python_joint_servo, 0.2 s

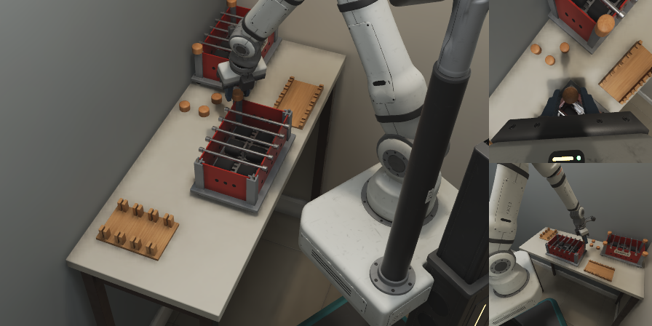R joints -13 27 121 -20 18 44, 553 88 126, 27 -5 -96, -21 -98 -1, 38. Torso joints 545. Base. Camera -520 819 1271, 56 -39 -73, -57 -82 0
arm.servo_j([-0.226, 0.471, 2.111, -0.356, 0.322, 0.764])
arm.gripper.move(0.038)
torso.move(0.545)
base.move(0.000, 0.000, 0.000)

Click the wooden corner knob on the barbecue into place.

arm.servo_j([-0.225, 0.471, 2.105, -0.344, 0.333, 0.750])
arm.gripper.move(0.044)
